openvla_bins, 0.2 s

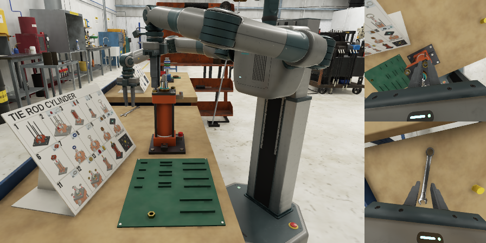R -322 -104 1465, -1 95 32, 96 10 -28, 34. L -109 -153 982, -2 94 33, 28 -31 91, 16. Base. Camera 430, 1 -94 -33

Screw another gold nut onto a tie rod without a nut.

128 128 128 128 128 128 68 128 128 128 128 108 121 0 128 128 128
